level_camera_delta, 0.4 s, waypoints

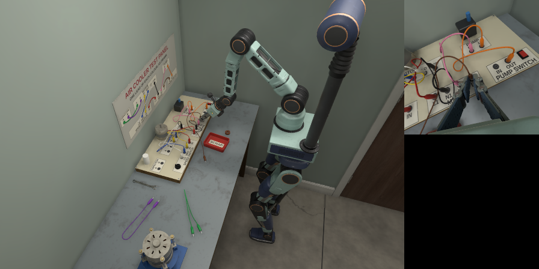R -19 1187 1288, -52 80 31, 52 0 86, 11. Base. Camera 1245, -1 72 69, 100 2 0

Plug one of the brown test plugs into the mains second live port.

R500497501501499501512 B500500500
